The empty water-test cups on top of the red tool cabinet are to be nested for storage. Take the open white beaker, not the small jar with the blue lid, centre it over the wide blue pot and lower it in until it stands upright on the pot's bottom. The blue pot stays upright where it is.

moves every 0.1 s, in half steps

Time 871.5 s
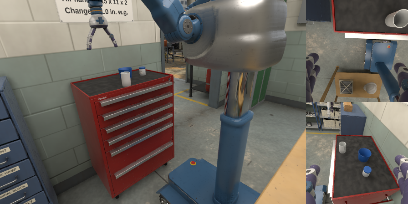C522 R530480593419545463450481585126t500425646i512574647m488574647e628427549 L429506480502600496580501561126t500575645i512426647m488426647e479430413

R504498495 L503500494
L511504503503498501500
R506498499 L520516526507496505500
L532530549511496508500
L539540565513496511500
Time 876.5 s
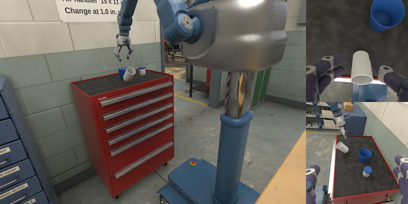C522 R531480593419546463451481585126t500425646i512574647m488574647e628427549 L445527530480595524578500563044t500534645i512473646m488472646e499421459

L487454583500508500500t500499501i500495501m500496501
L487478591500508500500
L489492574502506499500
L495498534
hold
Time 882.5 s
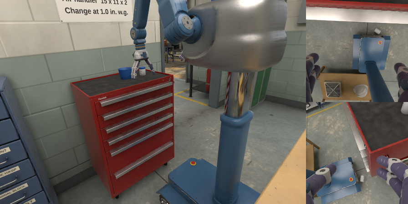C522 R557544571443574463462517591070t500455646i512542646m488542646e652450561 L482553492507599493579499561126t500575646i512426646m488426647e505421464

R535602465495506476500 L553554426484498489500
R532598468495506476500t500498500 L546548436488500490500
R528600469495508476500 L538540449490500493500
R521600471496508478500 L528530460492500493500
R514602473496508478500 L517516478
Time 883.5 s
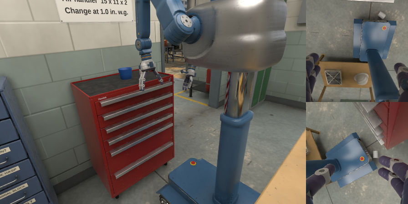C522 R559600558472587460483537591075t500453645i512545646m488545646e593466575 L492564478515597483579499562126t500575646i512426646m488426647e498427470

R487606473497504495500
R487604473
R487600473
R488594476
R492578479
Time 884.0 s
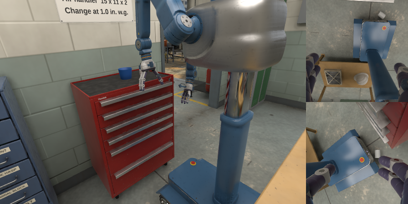C522 R556627552473587458484539591075t500453645i512545646m488545646e577492572 L492564478515597483579499562126t500575646i512426646m488426647e498427470

R494558484
R497532489
hold
hold
hold
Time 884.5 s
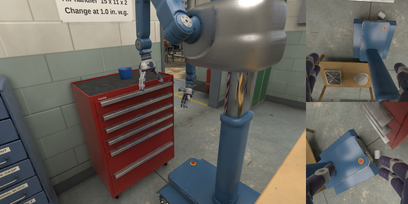C522 R555633551472587459484538591075t500453645i512545646m488545646e574501570 L492564478515597483579499562126t500575646i512426646m488426647e498427470

hold
hold
R504496495
hold
L503500497
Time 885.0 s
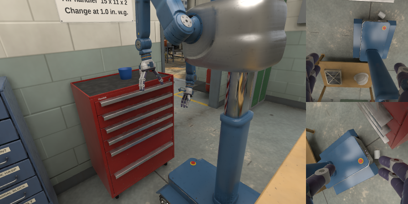C522 R555633551472587459485538591075t500453645i512545646m488545646e575501570 L492564478515597483579499562126t500575646i512426646m488426647e498427470

hold
hold
hold
R502500492 L502502499
R502506492e495522494 L502508499e489526518
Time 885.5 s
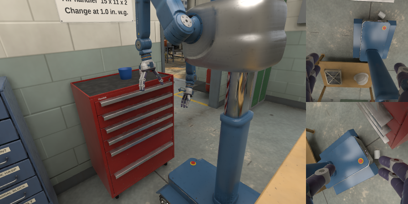C522 R555633551472587459485538591075t500453645i512545646m488545646e575501570 L492564478515597483579499562126t500575646i512426646m488426647e498428471

R502514494e495530496 L502516499e489534516
R502520494e497538497 L502522499e489540516
R502526494e497542497 L503526497e487546517
R502534494e497550495 L503534497e487554517
R502538494e497556495 L502540499e487558517
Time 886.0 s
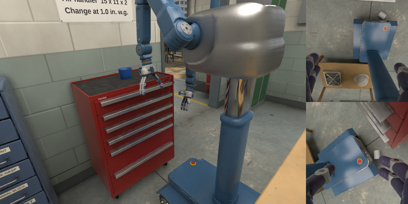C522 R555641551472587459485538591075t500453645i512545646m488545646e574507570 L492572478515597483579499562126t500575646i512426646m488426647e498434471

R502546492e495562494 L502548499e484564520
R502552494e495568494 L502552499e481568524
R502548494e497564495 L501550498e483566522
R504542495e497560495 L501546498e486562519
R504538495e497556495 L503542497e489560516
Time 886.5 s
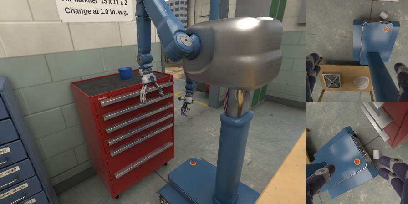C522 R555654551472587459485538591075t500453645i512545646m488545646e574520570 L492585478515597483579499562126t500575646i512426646m488426647e497447472

R502540494e497556495 L503540497e490558514
R502538494e495556494 L502540499e490558514
R502540494e497556495 L502540499e489558516
R504542493e497560495 L502544499e487562517
R502538494e497556495 L502540499e489558516
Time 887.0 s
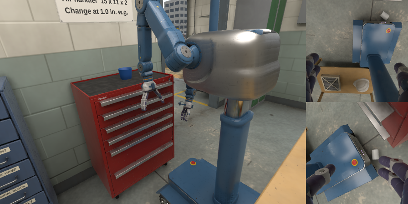C522 R555665551472587459485538591075t500453645i512545646m488545646e574532570 L492596478515597483579499562126t500575646i512426646m488426647e497458472

R502542494e497558495 L503544497e487560517
R502540494e495556494 L503542497e487558515
R502538494e497554495 L502538499e488556513
R502538494e497554497 L501538498e490556514
R502536494e497554497 L501538498e490556514
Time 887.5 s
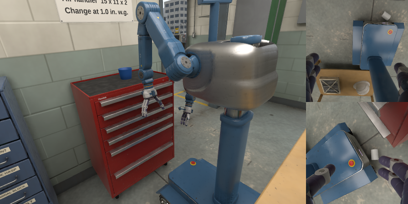C522 R555676551472587459485538591075t500453645i512545646m488545646e574543570 L492607478515597483579499562126t500575646i512426646m488426647e497469472

R502540494e497558495 L502544499e487560517
R501542496e497558495 L502544499e489560518
R504540495e497556495 L502540499e489558516
R504538495e497556495 L502540499e490556514
R501538496e497554497 L502540499e490556514
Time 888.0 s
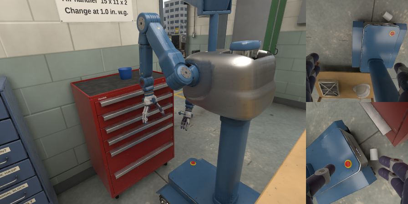C522 R555687551472587459485538591075t500453645i512545646m488545646e574554570 L492619478515597483579499562126t500575646i512426646m488426647e497481472

R501540496e497558495 L503542497e487558515
R502542494e497558495 L501542498e487558515
R502540494e497556495 L501540498e490558514
R501540496e497556495 L502540499e490558514
R501538496e497554495 L503540497e490558514
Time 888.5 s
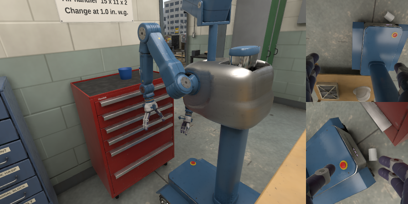C522 R555699551472587459485538591075t500453645i512545646m488545646e574565570 L492630478515597483579499562126t500575646i512426646m488426647e497492472

R502540494e497556495 L503542497e489560516
R502542494e497558495 L502542499e489560516
R504540495e497556497 L502542499e490558514
R501540496e497556497 L501542498e490558514
R501540496e497556497 L501542498e490558514
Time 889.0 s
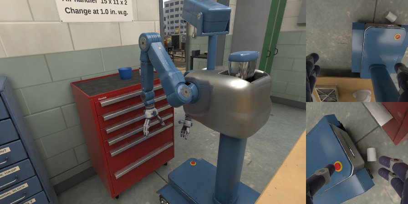C522 R555710551472587459485538591075t500453645i512545646m488545646e574576570 L492641478515597483579499562126t500575646i512426646m488426647e497503472

R502542494e497560495 L502544499e489560516
R501540496e497556495 L502542499e489558516
R501542496e497558495 L502542499e489558516
R501540496e497556495 L501540498e488556513
R504540495e497556495 L502540499e490558514
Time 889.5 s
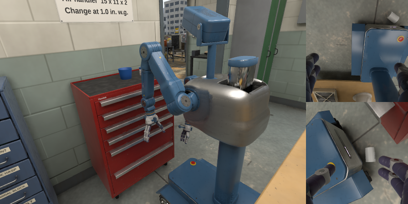C522 R555720551472587459485538591075t500453645i512545646m488545646e574588570 L492651478515597483579499562126t500575646i512426646m488426647e497515472

R504540495e497556497 L502540499e490558514
R501538496e497554497 L502540499e490556514
R501534496e497550497 L501536498e490554512
R501528496e497546497 L501530496e494548507
R501524496e497540497 L502524499e496542507
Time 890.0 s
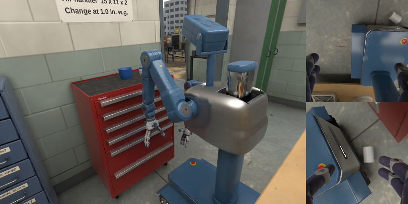C522 R555731551472587459485538591075t500453645i512545646m488545646e574598570 L492662478515597483579499562126t500575646i512426646m488426647e497525471

R502518494 L502518499e493536510
R502508494 L502510499e490526514
R501502496
hold
hold
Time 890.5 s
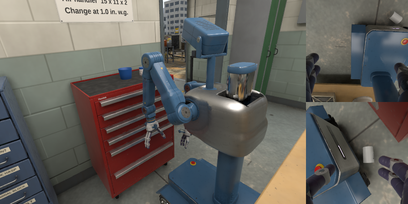C522 R555733551472587459485538591075t500453645i512545646m488545646e574600570 L493664478515597483579499562126t500575646i512426646m488426647e498528471

hold
R502502494 L501504498
R503510497e497526497 L501512498e485528514
R503522497e497538497 L500522500e490540514
R501536496e497552497 L502534499e492552512
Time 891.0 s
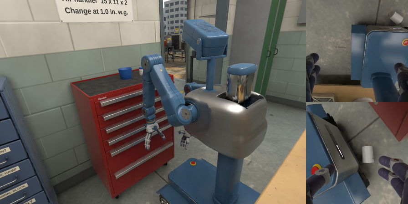C522 R555737551472587459485538591075t500453645i512545646m488545646e575603570 L492668478515597483579499562126t500575646i512426646m488426647e498530471

R501544496e495560494 L502544499e489560516
R502552494e497568495 L501554498e483566522
R501550496e497566495 L500552500e483566522
R501546496e497562495 L502546499e487562517
R501540496e497556495 L502540499e490556514
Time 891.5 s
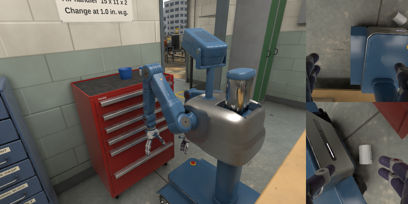C522 R555750551472587459485538591075t500453645i512545646m488545646e574616570 L492681478515597483579499562126t500575646i512426646m488426647e497543472

R501542496e497558495 L503542497e487558515
R501540496e497554497 L501540498e490556514
R503538497e499554498 L501540498e490556512
R503540497e499556498 L502542499e490558512
R501542496e497558497 L502542499e490558514
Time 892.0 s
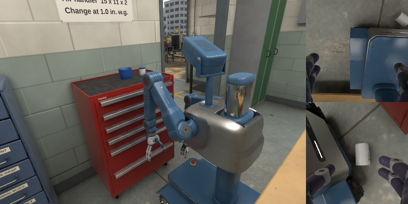C522 R555761551472587459485538591075t500453645i512545646m488545646e574627570 L493692478515597483579499562126t500575646i512426646m488426647e497554472

R501540498e497554495 L501540498e490556514
R501538496e497554497 L501540498e490556514
R501538496e497552497 L502540499e492556512
R501540496e497556497 L502540501e492556512
R501540496e497556497 L501540498e490556512
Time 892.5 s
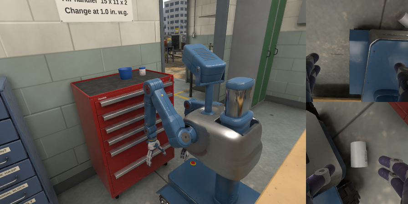C522 R555772551472587459485538591075t500453645i512545646m488545646e574639570 L492703478515597483579499562126t500575646i512426646m488426647e497565472

R501536498e499552498 L501538498e491554510
R501532498e499546498 L502532499e496550505
R503520497e498534499 L502520501e498538506
hold
L501502498
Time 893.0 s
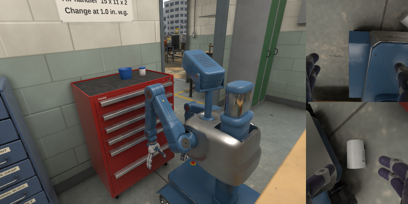C522 R555778551472587459485538591075t500453645i512545646m488545646e574645570 L492709478515597483579499562126t500575646i512426646m488426647e498573471

hold
hold
hold
R495526488502502507500t500495500i500506500m500506500
R490552478502504515500t500494500i500507500m500507500
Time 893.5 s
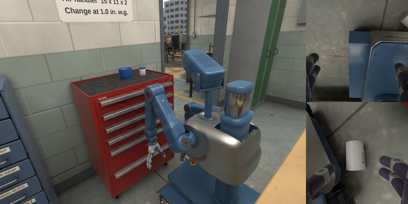C522 R554782550469586460484537592081t500451645i512548646m488548646e574648570 L492709478515597483579499562126t500575646i512426646m488426647e498573471

R489568474501506519500
R489568474501506519500
R487562473502506515500
R485554473501504511500
R486544475
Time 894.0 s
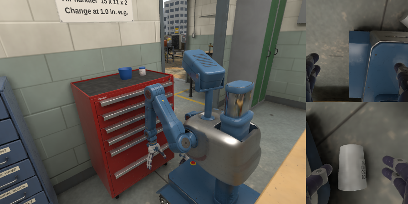C522 R550798543457581461483535592088t500447645i512552646m488552646e575667564 L492709478515597483579499562126t500575646i512426646m488426647e498573471

R488538478
R489528482
R490522485
R493516490
R496510493
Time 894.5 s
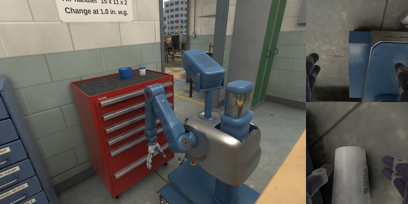C522 R547805540457581461483535592088t500447645i512552646m488552646e575676559 L492709478515597483579499562126t500575646i512426646m488426647e498573471

R500504494
hold
hold
Rt500515500i500487500m500487501
hold
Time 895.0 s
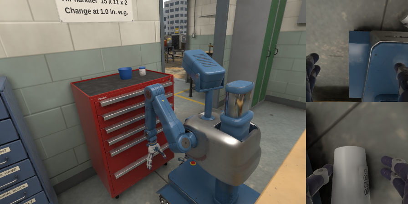C522 R547806540457582462484534592075t500454646i512546646m488546647e574676558 L492709478515597483579499562126t500575646i512426646m488426647e498573471

Rt500502500i500487500m500487500
Rt500493500i500488500m500488500
R501496498t500495500i500500501m500501500
Rt500506500i500497500m500497500
Rt500515499i500493499m500493499
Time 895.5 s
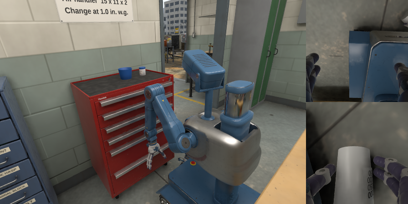C522 R547806540457582462484535592063t500456646i512536647m488536647e575676558 L492709478515597483579499562126t500575646i512426646m488426647e498573471

Rt500509500i500495500m500495500
Rt500501500i500499500m500499500
Rt500504499i500497499m500495499
Rt500510498i500492498m500491498
Rt500512498i500491498m500490498
Rt500514498i500489498m500488498
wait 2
Ri500490499
